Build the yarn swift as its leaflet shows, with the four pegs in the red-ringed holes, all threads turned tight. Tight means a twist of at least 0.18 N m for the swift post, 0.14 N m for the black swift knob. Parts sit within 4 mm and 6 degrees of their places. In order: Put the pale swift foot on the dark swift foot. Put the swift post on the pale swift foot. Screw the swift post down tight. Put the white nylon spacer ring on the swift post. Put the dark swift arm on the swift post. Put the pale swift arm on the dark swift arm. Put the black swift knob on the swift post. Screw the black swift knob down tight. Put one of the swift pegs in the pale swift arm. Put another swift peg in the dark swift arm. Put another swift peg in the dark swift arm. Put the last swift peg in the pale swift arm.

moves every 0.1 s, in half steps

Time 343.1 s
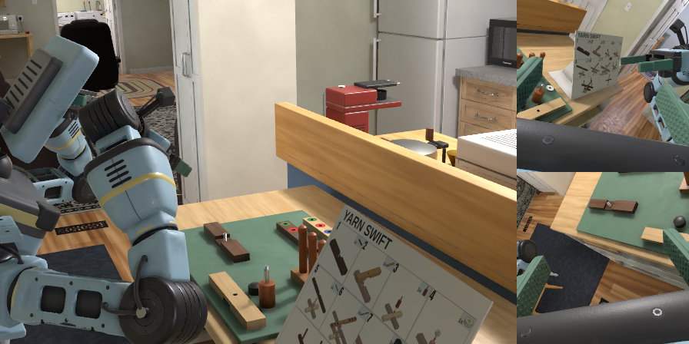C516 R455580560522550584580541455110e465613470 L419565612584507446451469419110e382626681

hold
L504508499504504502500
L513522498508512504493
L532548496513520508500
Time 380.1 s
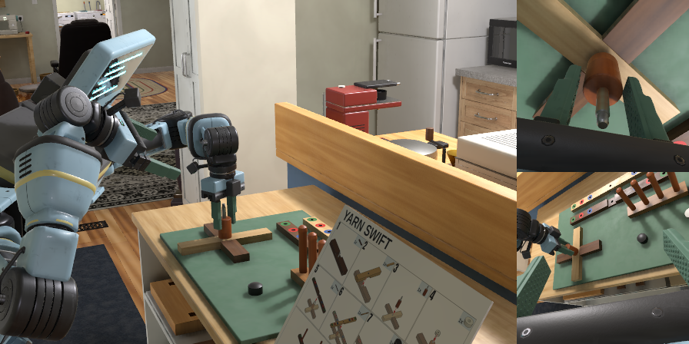C516 R457580560563550560544541420110e418612478 L475652663499600500553500585042e441607732

L500500500500384500500
L500500500500382500500e496488501
L500502500500384500500
L500498500502382499500
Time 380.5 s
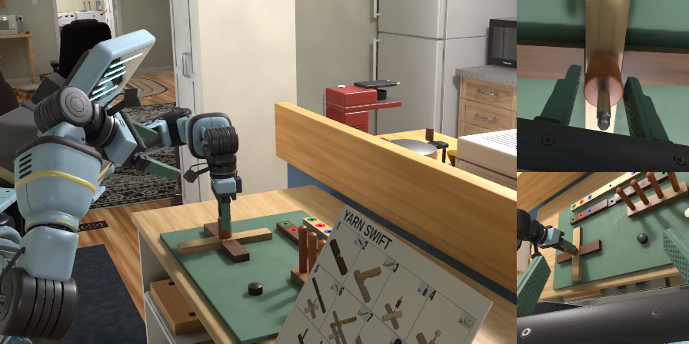C516 R457580560563550560544541420110e418613479 L475653663499600500468500595042e441605732

L500498500500384500500e499490498
L500500500500384500500
L501500502500382500500
L500502500500382500500e499492498
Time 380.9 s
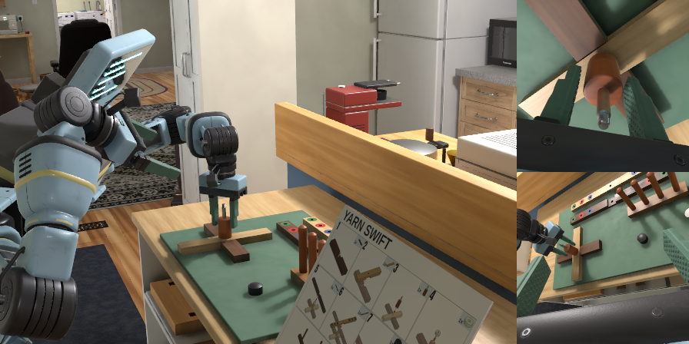C516 R457580560563550560544541420110e418612478 L475652663499600500406500534042e441603732

L500500500500384500500
L500500500502382499500
L500500500500382500500e499490498
L500500500500384500500
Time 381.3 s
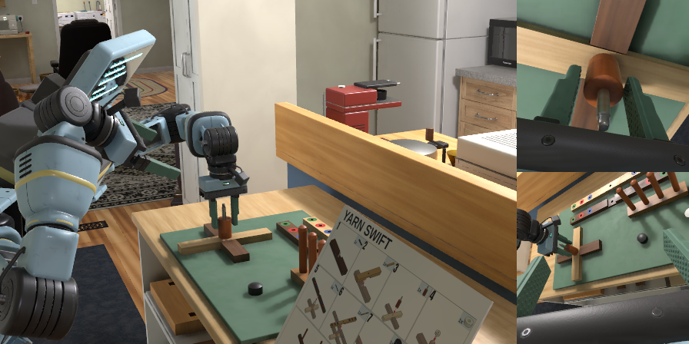C516 R457580560563550560544541420110e418612479 L475652663500600500414499449042e440601732

L500500500500384500500
L500500500500384500500e497488500
L500500500500382500500
L498500501501382502500
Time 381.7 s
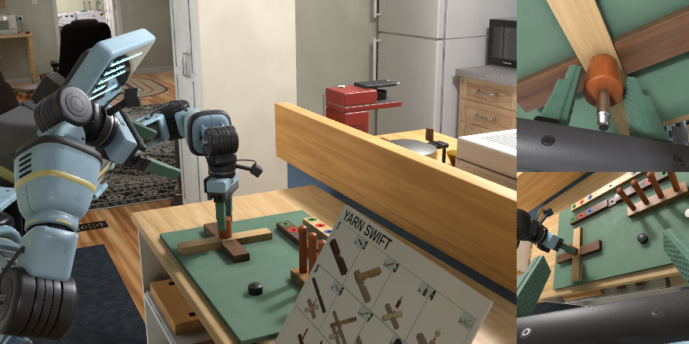C516 R457580560563550560544541420110e418612478 L475652663500600499486499401042e440599732

L500500500501384502500e499490498
L500500500502382499500
L500500500502384499500
L500500500500384500500e496486501
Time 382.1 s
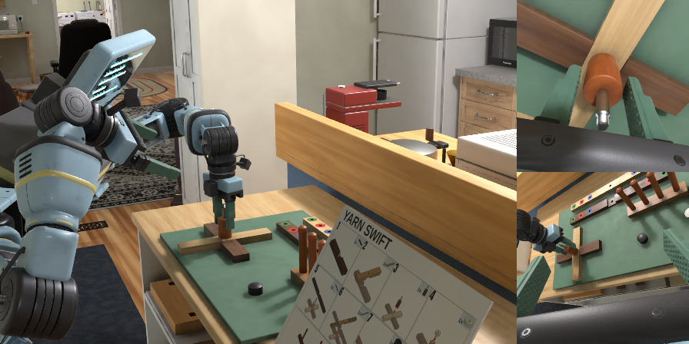C516 R457580560563550560544541420110e418613479 L475652663500600500568500426042e440598732

L500500500500382500500
L500498500500382500500
L500500500501390502460e499490498
L500500500501432502460
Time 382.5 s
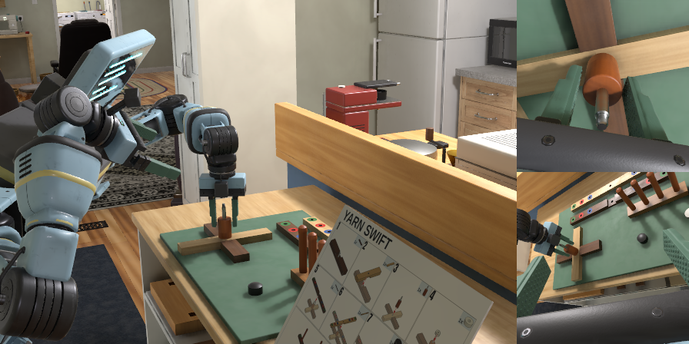C516 R457580560563550560544541420110e418613479 L475652663499600500600501505034e439595731

L500500500500478500466
hold
hold
L500500500500500500500
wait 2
L500500500500550500500
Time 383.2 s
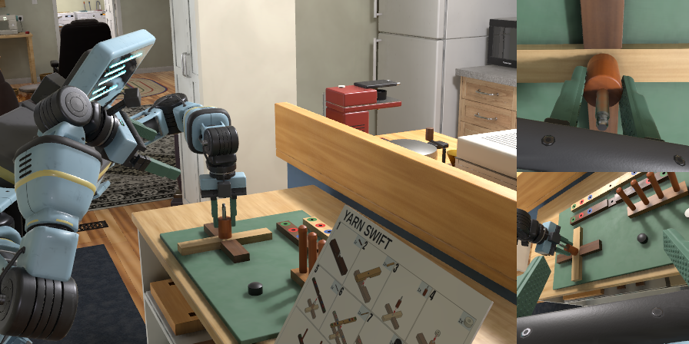C516 R457580560563550560544541420110e418613479 L475652663499600500599501515032e439595731

L500502500500600500500
L500504500500616500500e501506502
L500504500498616501500
L500506500498618501500
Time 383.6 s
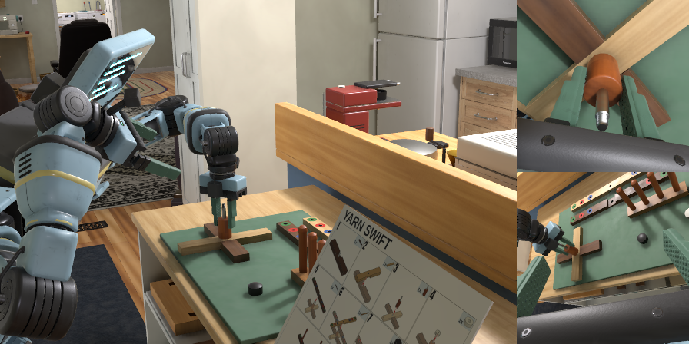C516 R457580560563550560544541420110e418612478 L475652663499600500579500439032e439597731

L500506500498618501500
L500506500498618501500e501510502
L500506500498616501500
L500506500498616501500
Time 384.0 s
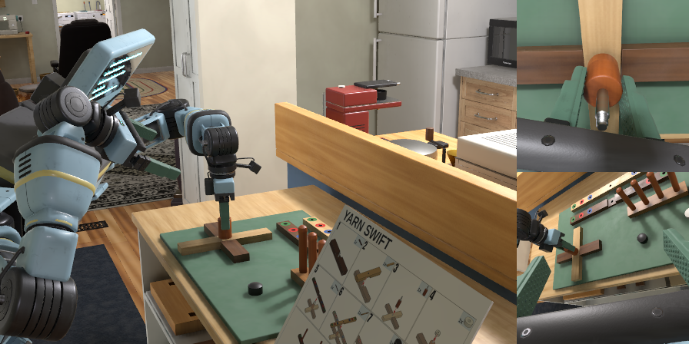C516 R457580560563550560544541420110e418612478 L475653663500600500502500400032e440599731

L498506501498618501500e500510503
L498506501498616501500
L498506501498616501500
L498506501498616501500e502508499
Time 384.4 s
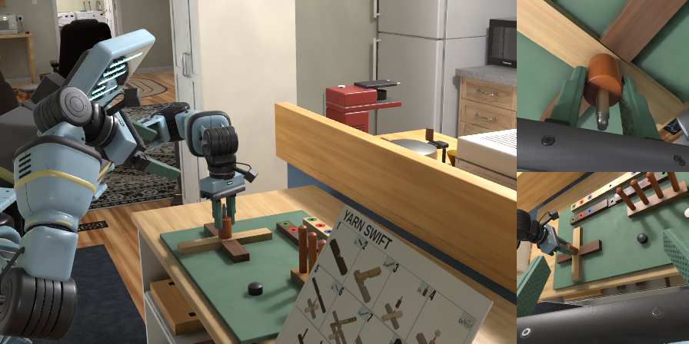C516 R457580560563550560544541420110e418612478 L475653663500600500424500435032e440601732

L500506500501618502500
L500506500501618502500
L500506500500610503500
L500506500500584503500e502502499
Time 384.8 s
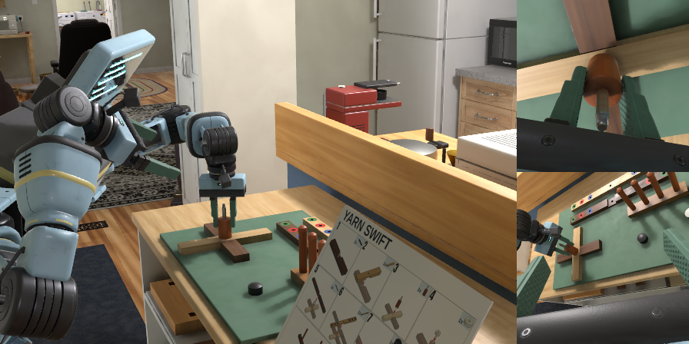C516 R457580560563550560544541420110e418613479 L475653663500600500402500518032e441603732

L500506500500554500500
L500506500500542500500
L501506502501538502500
L501506502500538503500
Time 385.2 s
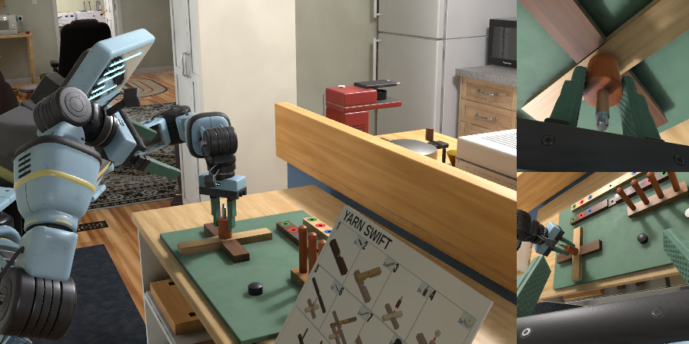C516 R457580560563550560544541420110e418612478 L475653663500600500414500552032e441603732

L500506500501540502500
L500506500500566500500
L500506500500598500500e502506499
L500506500501614502500
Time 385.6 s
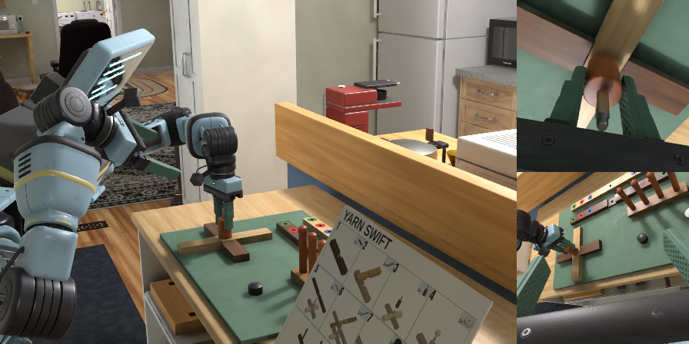C516 R457580560563550560544541420110e418612478 L475653663500600499451501587032e441604732

L500506500501618502500
L502504499501618502500e502506496
L502502499501616502500
L502500499501616502500
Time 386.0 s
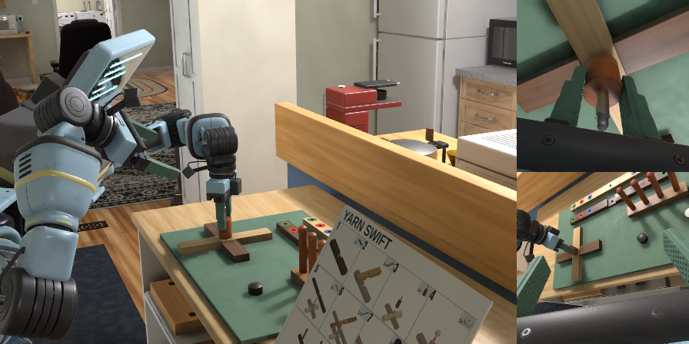C516 R457580560563550560544541420110e418613479 L475653663500600499537501593032e441606732

L502500499500612500510e502502499
L500500500500572500500
L498500501501528502500
hold
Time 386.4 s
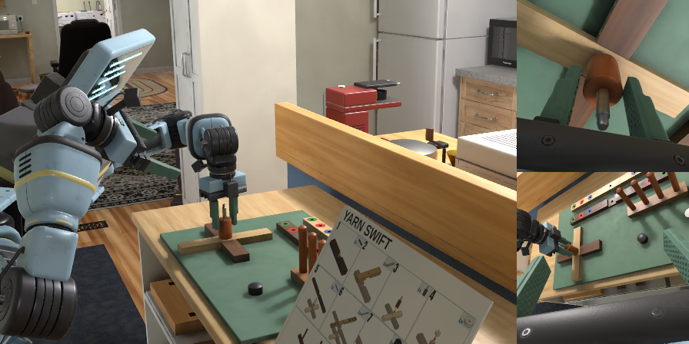C516 R457580560563550560544541420110e418612478 L475653663499600500580501560042e441607732

L500500500500494500500
L500500500500454500500
L500498500502410499500
L500500500502388499500e501494502
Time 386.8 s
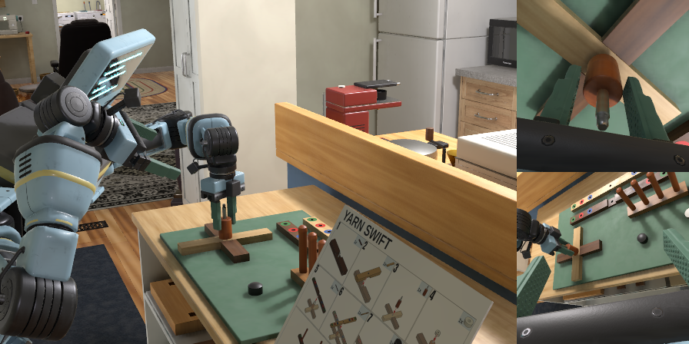C516 R457580560563550560544541420110e418612478 L475653663499600500556500583042e441607732

L500500500500382500500
L500500500500384500500e497490500
L500500500500382500500
L500500500500382500500
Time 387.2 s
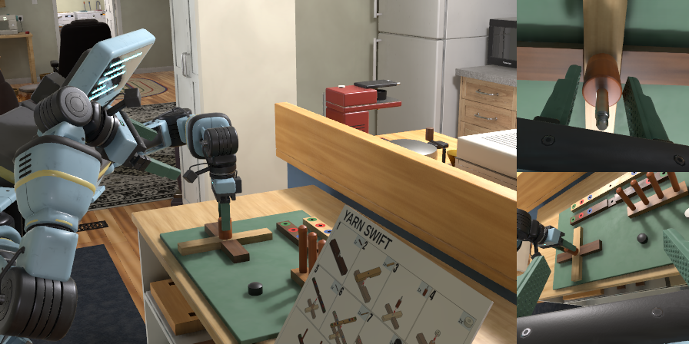C516 R457580560563550560544541420110e418612478 L475653663500600500470500595042e441605732

L500500500500382500500e499492498
L500500500500384500500
L500500500500384500500e497486500
L500500500500384500500
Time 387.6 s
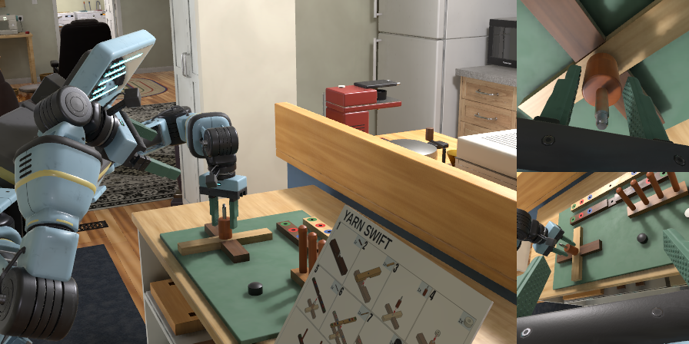C516 R457580560563550560544541420110e418612479 L475653663499600500407500537042e441603732

L500500500502382499500
L500500500502384499500
L500500500500382500500e497488500
L501500502500382500500
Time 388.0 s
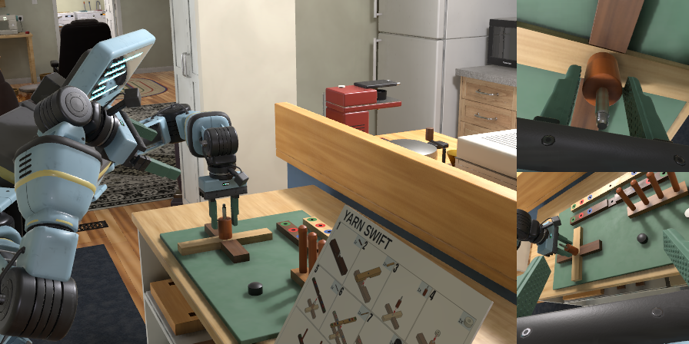C516 R457580560563550560544541420110e418613478 L475653663500600500413499450042e440601732

L500500500500384500500
L500500500500382500500e499490498
L500500500500384500500
L500500500500384500500
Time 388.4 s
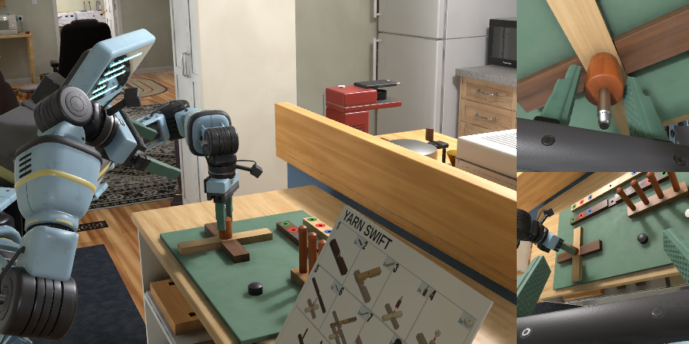C516 R457580560563550560544541420110e418612478 L475653663500600499484499401042e440599732

L498500501501382502500e497488500
L500500500501382502500
L500500500502382499500
L500500500502382499500e497488500
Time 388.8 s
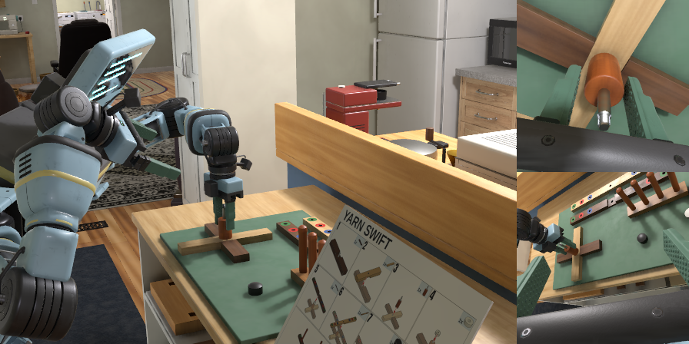C516 R457580560563550560544541420110e418612478 L475653663499600500567500425042e440598731

L500498500500382500500
L500500500500384500500
L500500500500390500460e498486497
L500500500500426500460
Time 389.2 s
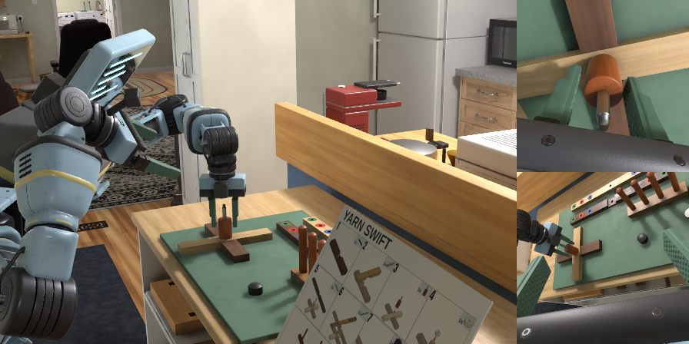C516 R457580560563550560544541420110e418613478 L475653663500600500600500504040e439595731

L500500500500474500460
hold
hold
hold
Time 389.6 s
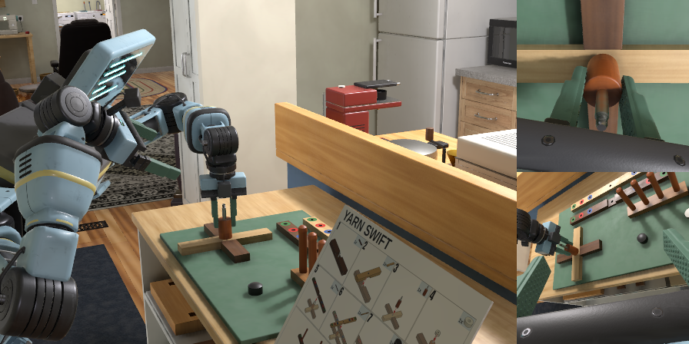C516 R457580560563550560544541420110e418612478 L475653663500600499599500515032e439594731

L500502500500550500500
L500502500500600500500
L500504500500616500500
L500504500500616500500e503510500
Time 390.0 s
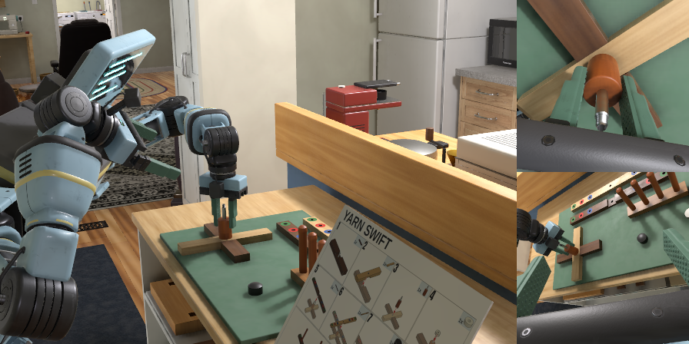C516 R457580560563550560544541420110e418612478 L475653663500600500586500448032e439597731

L498504501500618500500
L497504500498618501500
L497504500498618501500e500508503
L498504501498620501500
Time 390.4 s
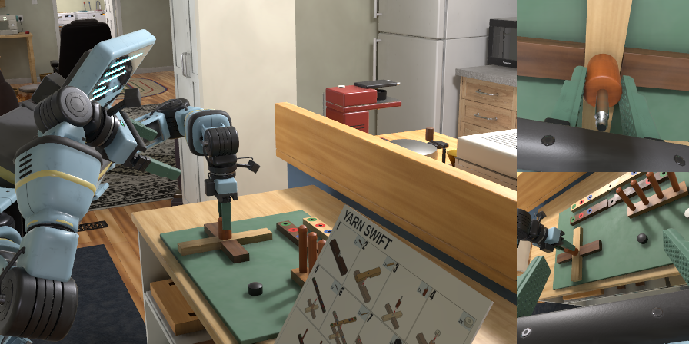C516 R457580560563550560544541420110e418613478 L475653663500600500513500401032e440598731

L498504501498620501500
L498504501498616501500e501510502
L498504501498616501500
L498504501498618501500
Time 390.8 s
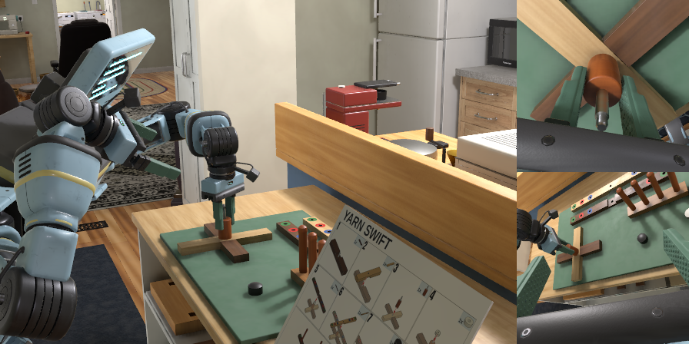C516 R457580560563550560544541420110e418612478 L475653663500600500431500427032e440600731

L500504503498618501500e498508504
L500504503498618501500
L500504503498618501500
L500504503498616501500
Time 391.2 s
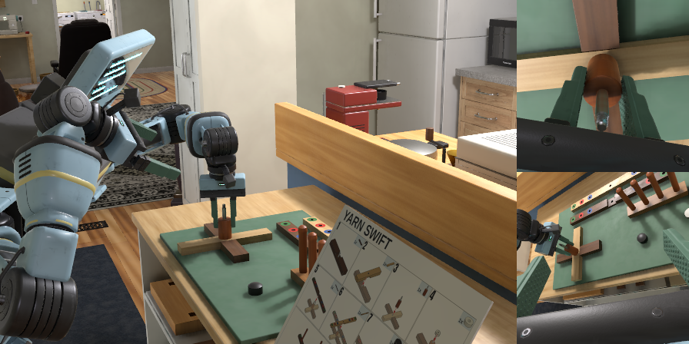C516 R457580560563550560544541420110e418613478 L475653663500600500400500507032e441602732

L500504503500618500500e500504500
L500504503500618500500
L500504503501618502500
L502504503501618502500
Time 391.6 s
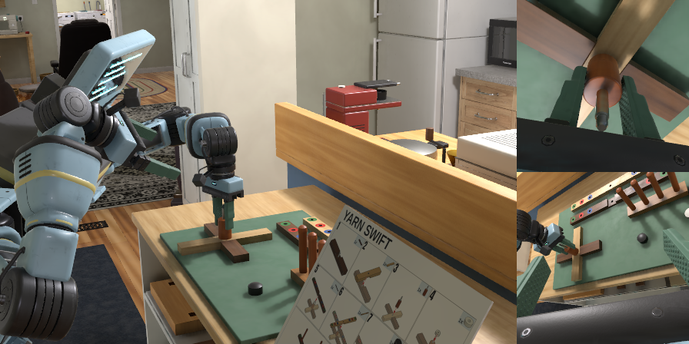C516 R457580560563550560544541420110e418613479 L475653663500600499443501582032e441604732

L501504502501616502500e503506498
L501504502500616500500
L501504502502618499500
L503502500500618500500e500502497
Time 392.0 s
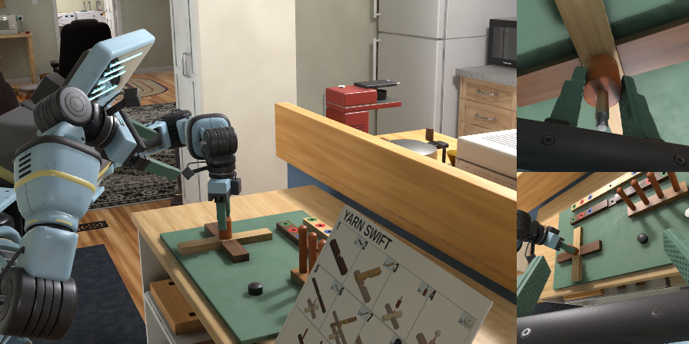C516 R457580560563550560544541420110e418612479 L475653663500600499529501596032e441606732

L503500500501618502500
L502500499502608499510
L499498498500568500500
L500498500
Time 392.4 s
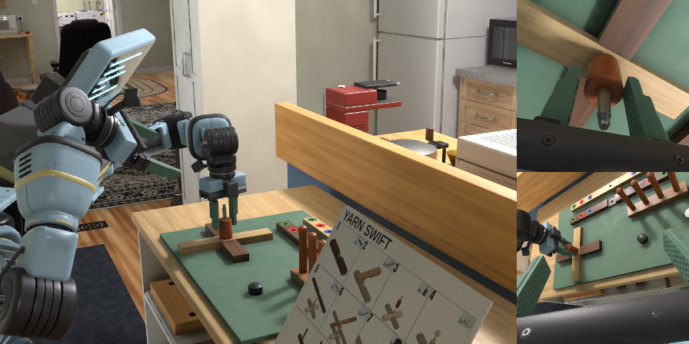C516 R457580560563550560544541420110e418612478 L475653663499600499580501560042e441607732

hold
L500500500502492499500
L500500500502454499500
L500500500500412500500e500492500
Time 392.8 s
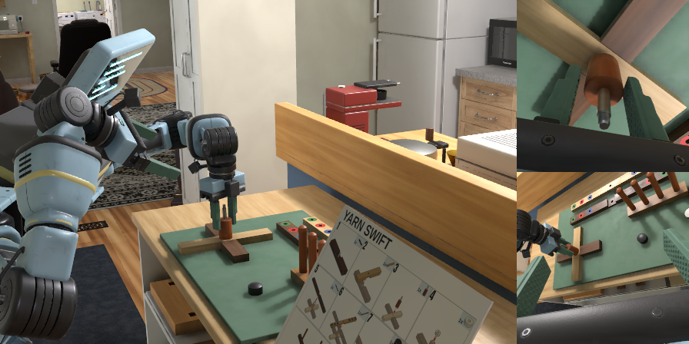C516 R457580560563550560544541420110e418612478 L475653663500600500563500578042e441607732

L500500500500392500500
L500500500500390500500e497490500
L500500500500390500500
L500500500500388500500
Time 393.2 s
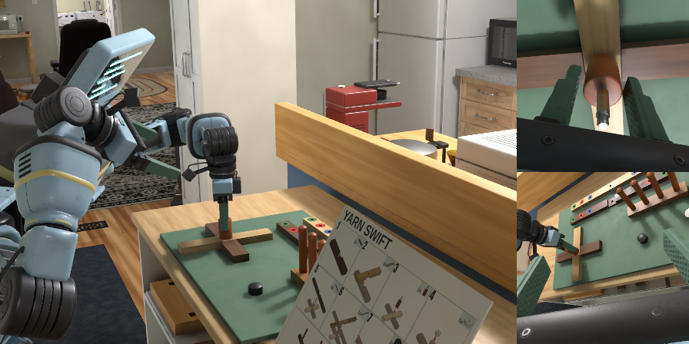C516 R457580560563550560544541420110e418612478 L475653663500600500485500599042e441605732

L500500500500388500500e499492498
L500500500500388500500
L500500500500390500500e499490498
L500500500500390500500
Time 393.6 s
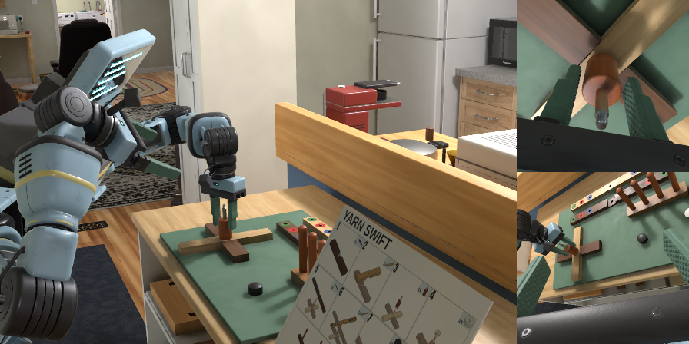C516 R457580560563550560544541420110e418612478 L475653663500600500416500554042e441603732

L500500500500388500500
L501500502500388500500e497488500
L501500502500388500500
L500498500500390500500
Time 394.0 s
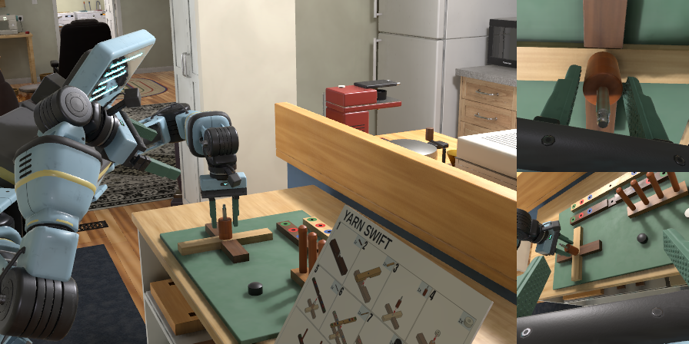C516 R457580560563550560544541420110e418613479 L475653663499600500404499473042e440601732

L500500500500390500500
L500500500500388500500e497488500
L500500500500390500500
L500500500503390500500
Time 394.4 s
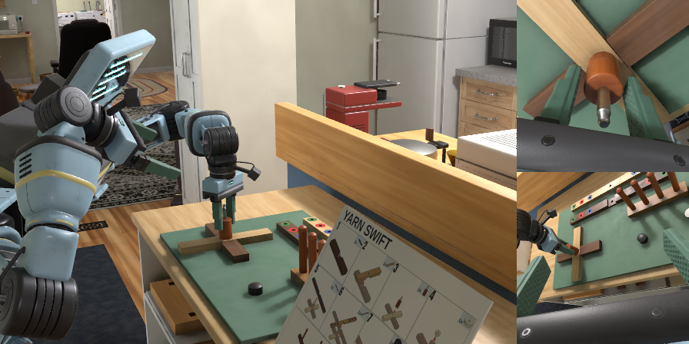C516 R457580560563550560544541420110e418613479 L475653663499600499456499410042e440600732

L500500500503390500500e502492496
L500500500500390500500
L500500500500390500500e496486501
L498500501500396500460
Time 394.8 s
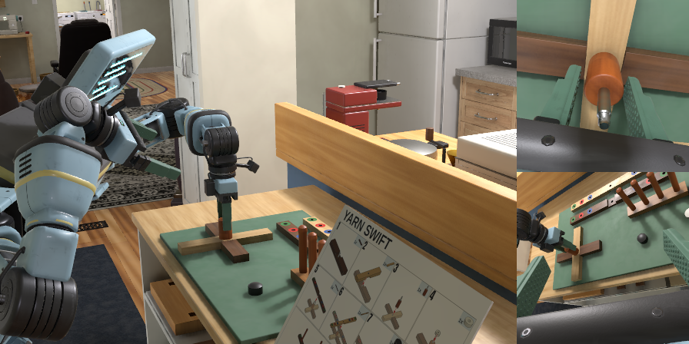C516 R457580560563550560544541420110e418613478 L475653663499600500537500407042e440598731

L500500500502436499460
L500500500500478500460
hold
hold
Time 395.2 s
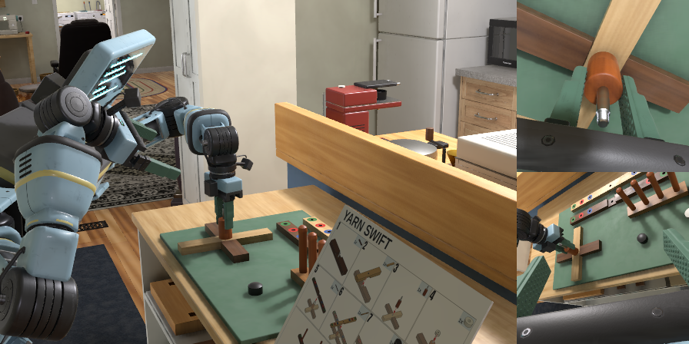C516 R457580560563550560544541420110e418613479 L475653663500600500554500416032e439597732

hold
L500504500500544500504
L500506500500586500500
L500506500500602500500e501508502
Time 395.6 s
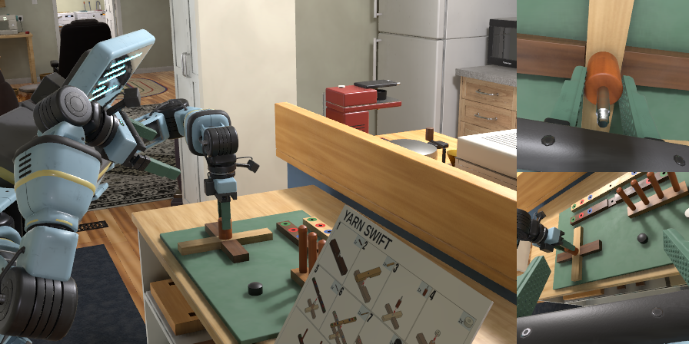C516 R457580560563550560544541420110e418613479 L475653663500600500516500401032e440598732

L500506500500602500500
L500506500500604500500
L500506500500604500500
L499506498500604500500e502504499
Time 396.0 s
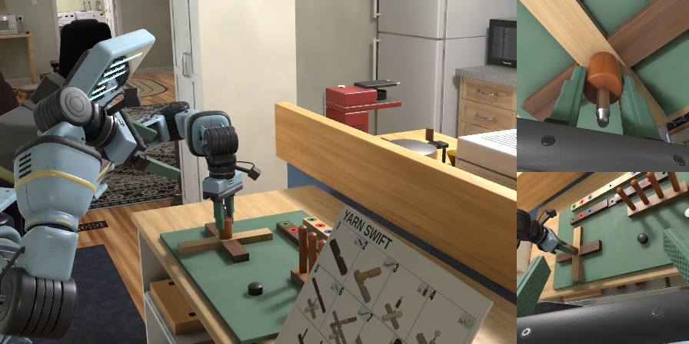C516 R457580560563550560544541420110e418613478 L475653663500600500442500418032e440600732

L499506498498604501500
L499506498498604501500
L499506498498604501500
L499506498498604501500e502504499
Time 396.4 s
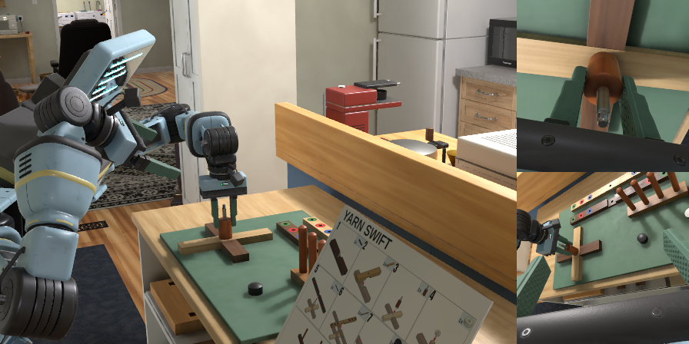C516 R457580560563550560544541420110e418613479 L475653663500600500402500482032e440602732

L499506498498602501500
L499508498500604500500
L499510498501600502500
L499514498500574503500
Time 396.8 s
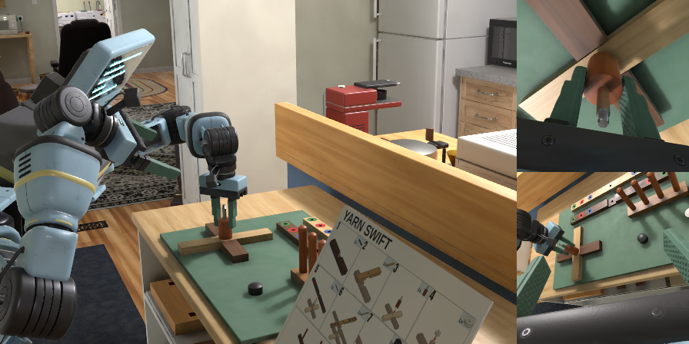C516 R457580560563550560544541420110e418612478 L475653663500600500415500553032e441603732

L497516500498548501500
L497516500498536501500
L497516500501534502500e500500500
L497516500501534502500
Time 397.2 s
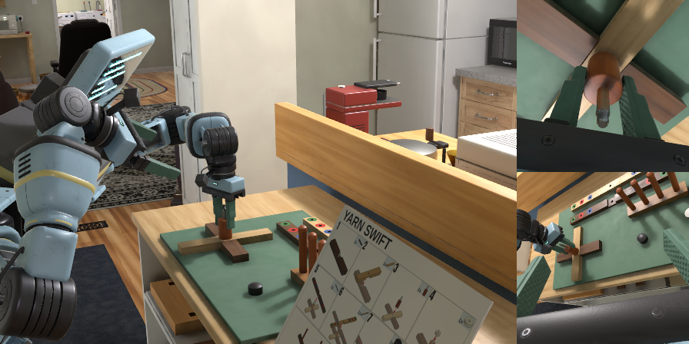C516 R457580560563550560544541420110e418612478 L475653663500600500432500573032e441604732

L497516500500534503500
L497516500500534503500
L497516500501534502500
L497516500501534502500
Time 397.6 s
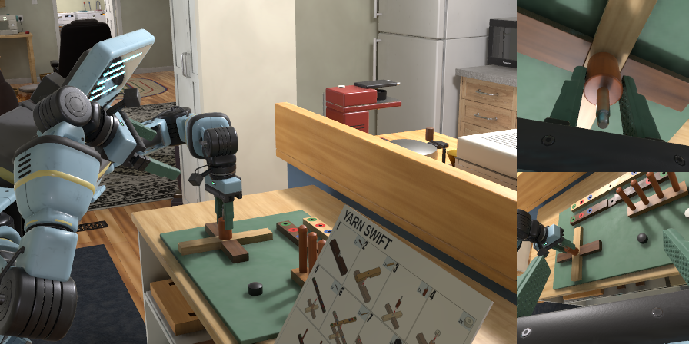C516 R457580560563550560544541420110e418612478 L475653663500600500452500588032e441604732

L497514500500534503500
L497514500500534503500
L497514500498536501500
L497514500500536500500
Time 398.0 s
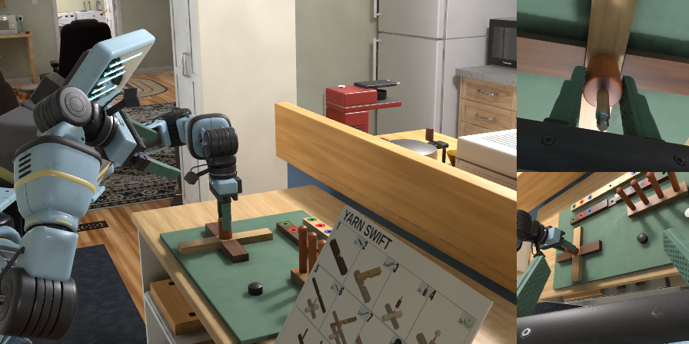C516 R457580560563550560544541420110e418612478 L475653663500600499474501597033e441605732

L498512501501534502504
L500510500501526502500
L500510500498518501500
L500510500500514500500
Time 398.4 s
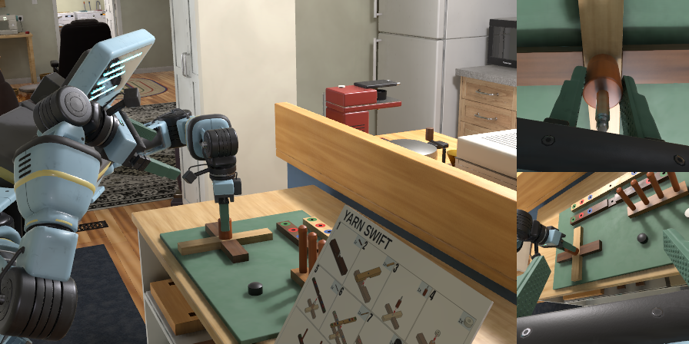C516 R457580560563550560544541420110e418612478 L475654663500600499490501599032e441606732

L500508500501512502500
L500508500501512502500e498496501
L500508500500514500500
hold
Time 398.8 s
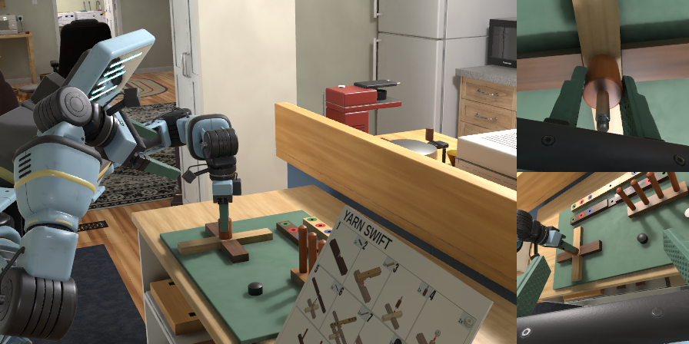C516 R457580560563550560544541420110e418612478 L475654663500600500497500600032e441605732

hold
L500504500501504502490
L500502500501502502516
L500502500500502500500
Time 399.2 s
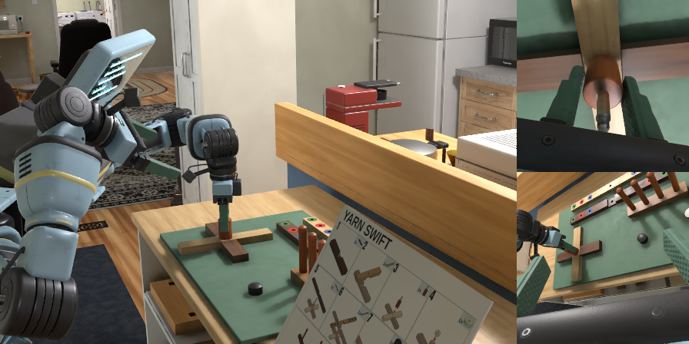C516 R457580560563550560544541420110e418612478 L475654663500600500498500600043e441605732

hold
hold
hold
hold
R514510499496502498500 L500484500
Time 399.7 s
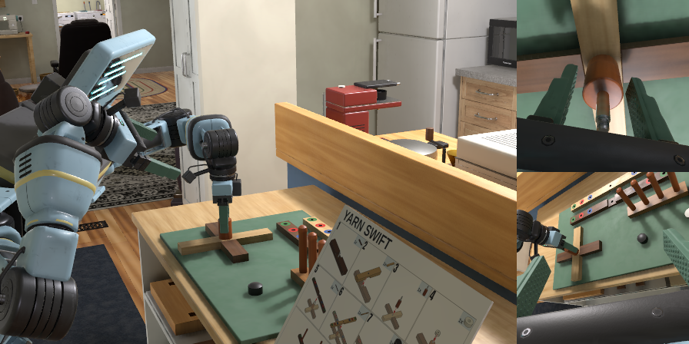C516 R457580560563550559544540420110e418612478 L475654663500600500499500600048e441605732

R532524499492506499484 L500466500
R558546501488510497500 L500448500
R581566502485512496475 L503438500500498500500
R594582502485512496500 L503442500499486506500
